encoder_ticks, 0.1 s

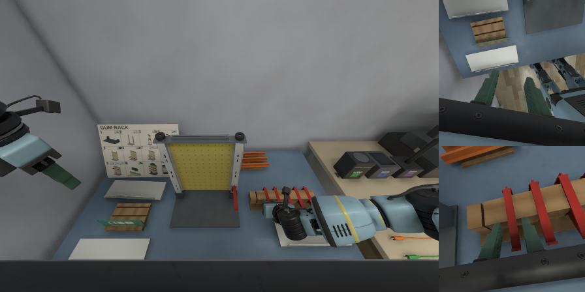R joints 78 46 -121 113 -1 -62 112, 429 -228 64, 69 1 -73, 1 -100 -1, 32. L joints 110 80 -74 130 -71 103 -150, 305 341 433, 1 -8 -100, -40 -91 7, 43. Torso joints 499. Base. Head 0 43. Camera 120 0 709, 73 0 -69, 0 -100 0
2932,2566,667,3328,2031,1341,3319,32,3297,2958,1211,3533,1245,3217,346,43,499,0,0,2048,2047,2542

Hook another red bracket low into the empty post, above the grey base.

2931,2565,667,3326,2030,1342,3320,0,3297,2958,1210,3533,1245,3217,346,43,499,0,0,2048,2047,2543
